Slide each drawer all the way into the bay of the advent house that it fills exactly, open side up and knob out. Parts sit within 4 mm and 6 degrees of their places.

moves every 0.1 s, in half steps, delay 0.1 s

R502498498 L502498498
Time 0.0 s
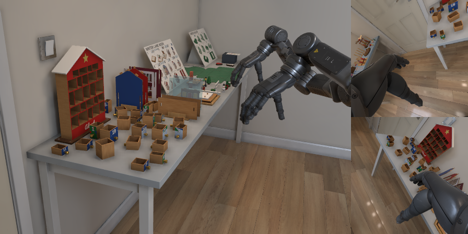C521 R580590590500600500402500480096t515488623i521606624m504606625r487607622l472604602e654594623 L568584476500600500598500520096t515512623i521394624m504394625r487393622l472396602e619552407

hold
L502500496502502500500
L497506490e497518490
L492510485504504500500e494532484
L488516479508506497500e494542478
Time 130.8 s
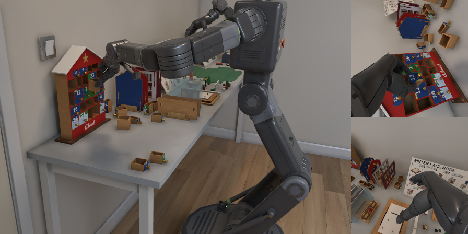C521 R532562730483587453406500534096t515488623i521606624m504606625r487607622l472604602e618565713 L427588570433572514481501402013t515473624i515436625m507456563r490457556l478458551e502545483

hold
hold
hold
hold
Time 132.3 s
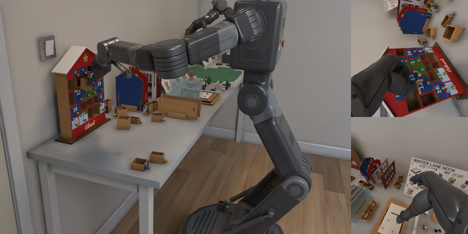C521 R532562730483587453406500534096t515488623i521606624m504606625r487607622l472604602e618565713 L422587571432572513481500402013t515473624i515436625m507456563r490457556l478458551e500546485

L490498506
L490500506t500486496i503516495
L488502505498502498500
L474498499495516488500
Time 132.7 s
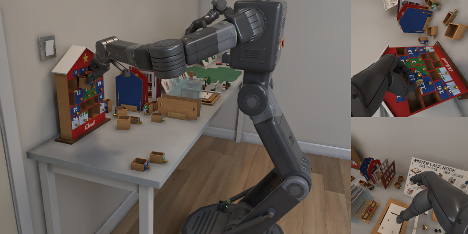C521 R532562730483587453406500534096t515488623i521606624m504606625r487607622l472604602e618565713 L420587573432573512481499402013t514474624i516436625m507456563r490457556l478458551e498546487

L464490496493532480500
L472488499497528484500
hold
hold
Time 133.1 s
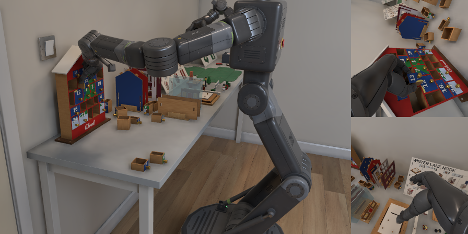C521 R532562730483587453406500534096t515488623i521606624m504606625r487607622l472604602e618565713 L415587573443579520466499406013t515474624i516437625m507456563r490457556l478458551e493547495

hold
hold
hold
hold
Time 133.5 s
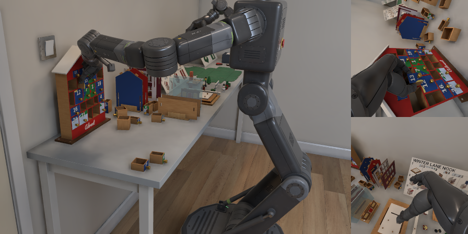C521 R532562730483587453406500534096t515488623i521606624m504606625r487607622l472604602e618565713 L415586573442579520466499406013t515474624i516437625m507456563r490457556l478458551e493547495

L502498498
hold
Lt502485496i502514495
hold
hold
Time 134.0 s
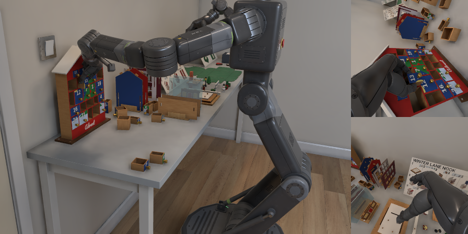C521 R532562730483587453406500534096t515488623i521606624m504606625r487607622l472604602e618565713 L415586573442579520466499406013t515474624i516437625m507456563r490457556l478458551e493547494

L496498502t501488497i501511497
L492498504502500502500t500496499i500504499
L492498502502500500500t500501500i500499500
Lt500501500
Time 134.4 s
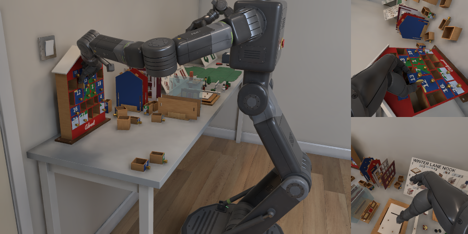C521 R532562730483587453406500534096t515488623i521606624m504606625r487607622l472604602e618565713 L414586573442579520466500406015t515475624i515435625m507456563r490457556l478458551e493547496

Lt500502500i501499500
L502498498t500502500i501498500
L514500493t500505500i500493500m500500502r500501501l500501501e505490486
L531502489t500507500i499491500m500501506r500503503
